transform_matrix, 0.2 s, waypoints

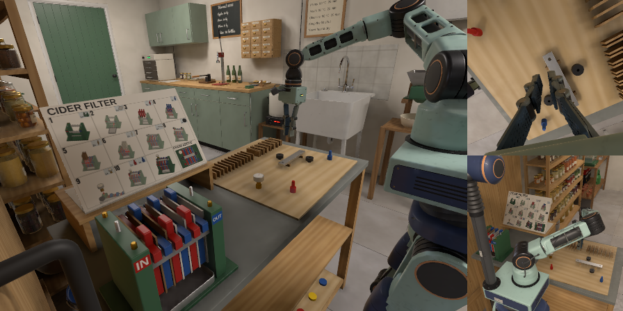R 533 -152 176, 2 5 -100, 98 -20 1, 14. Base. Camera -2 723 486, 65 -66 -38, -72 -69 -4
matrix: 0.202 0.979 0.024 0.533 0.978 -0.203 0.046 -0.152 0.050 0.014 -0.999 0.176; gripper: 0.014
base: 0.000 0.000 0.000

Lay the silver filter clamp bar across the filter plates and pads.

matrix: 0.073 0.997 0.011 0.546 0.997 -0.073 0.014 -0.207 0.015 0.010 -1.000 0.159
